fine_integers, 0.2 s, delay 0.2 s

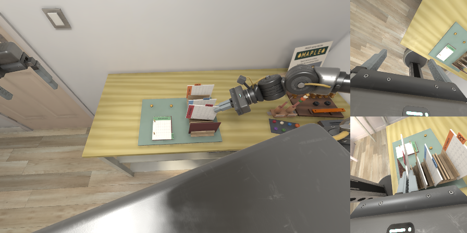R 381 -317 969, 27 75 -61, 93 -37 -5, 3. L 525 277 1161, 0 0 -100, 0 -100 0, 110. Base. Head -20 57. Camera 115 -24 1454, 51 -19 -84, -34 -94 0
38105,-31658,96948,-20232,-13373,-9523,332,52509,27730,116139,31412,2,-2,11000,0,0,0,-3514,10017

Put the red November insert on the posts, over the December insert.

38735,-28556,100524,-20104,-9440,-10659,3,52539,27700,116137,31414,1,-1,11000,2,0,1,-3510,10016
